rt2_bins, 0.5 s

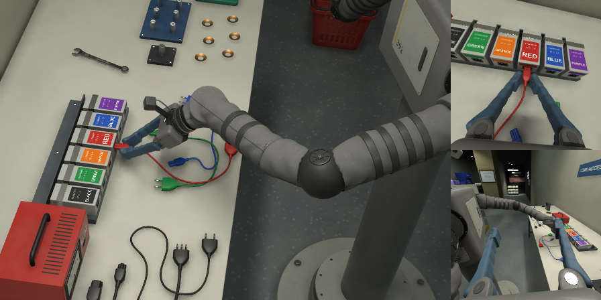R 247 -285 375, 39 92 -7, 92 -37 15, 124. L 732 -46 35, 70 -23 -67, -31 -95 0, 17. Camera 835 1158 1361, -18 -65 -74, -98 20 6

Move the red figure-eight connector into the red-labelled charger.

0 128 128 128 128 128 128 0 139 125 128 128 127 128 255
